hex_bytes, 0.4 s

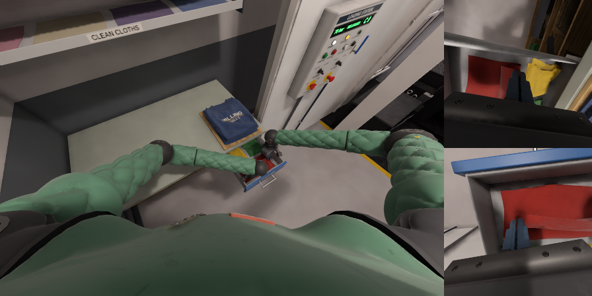R 315 911 481, 11 98 -13, -77 0 -64, 2. L 130 908 389, -31 88 35, -48 -46 74, 2. Base. Head 0 58. Camera 1665, 0 85 52, 100 0 0

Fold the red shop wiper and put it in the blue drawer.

8877F18647CC805817F907F872377686D7E87F9F90800800800800800
